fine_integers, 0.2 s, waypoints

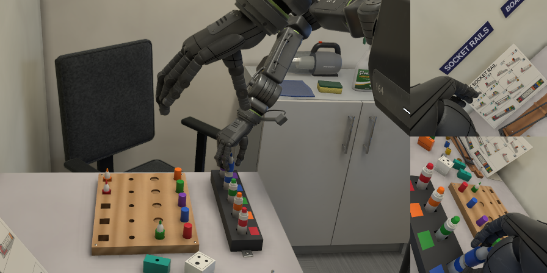R 361 -269 101, -1 1 -100, 87 49 0, 27, tips 13 20 104, 20 59 105, 5 59 105, -8 34 54, -18 33 49. L 528 265 487, 0 0 -100, -100 0 0, 81, tips 13 10 103, 18 -89 104, 3 -90 105, -11 -90 102, -24 -88 86. Base. Camera 621 836 720, -15 -89 -43, -99 13 7
36051,-26865,10127,-15735,-27061,-35,2678,1271,1992,10413,1978,5925,10540,502,5933,10473,-799,3408,5384,-1797,3306,4857,52794,26480,48681,22208,-22209,-17,8060,1263,1034,10330,1775,-8904,10425,337,-8954,10525,-1056,-9012,10210,-2367,-8787,8574,0,0,0

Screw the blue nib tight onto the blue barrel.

36284,-26886,10273,-11090,-29305,-307,2684,1265,2038,10418,1978,5976,10538,500,5903,10465,-799,3407,5557,-1786,3317,4870,52874,26501,48637,22193,-22196,-12,8060,1263,1034,10330,1775,-8904,10425,337,-8954,10525,-1056,-9012,10210,-2367,-8787,8574,5,9,2
